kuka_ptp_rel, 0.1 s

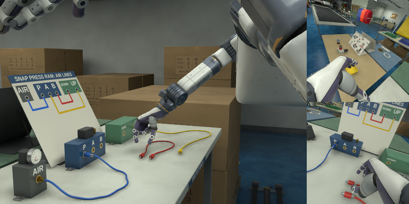R joints 78 70 -117 106 33 -19 87, 510 -288 67, 1 39 -92, 100 -4 -1, 25, tips 15 19 124, 15 75 125, 6 44 74, -10 40 66, -22 39 60. L joints -37 55 91 141 71 -99 97, 320 492 445, 69 -26 -68, -27 -96 9, 96, tips 15 12 123, 21 -106 124, 4 -106 125, -13 -107 122, -28 -104 102. Torso joints 815. Base. Camera 59 804 387, 35 -93 -14, -94 -35 0

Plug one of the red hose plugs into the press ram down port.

R: PTP_REL {A1 0.86, A2 -0.88, A3 -1.94, A4 -1.24, A5 1.20, A6 2.27, A7 -2.08}
R: GRIP(24.4)
